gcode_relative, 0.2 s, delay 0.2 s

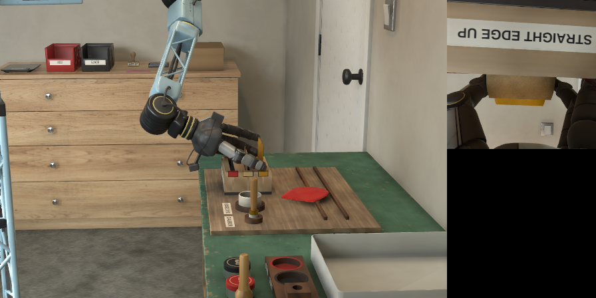R 573 -270 90, 85 -31 -43, 34 94 0, 105, tips 0 -66 176, 30 116 165, 0 62 178, -30 108 169. Camera -202 -1860 569, 38 89 -25, 92 -40 0

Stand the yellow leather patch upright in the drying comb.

G91 G1 X0.0 Y0.0 Z0.0 A0.0 B0.0 C0.0 S108.1
M100 (thumb) 0.0 -1.1 0.0
M100 (middle) 0.0 1.2 -0.1
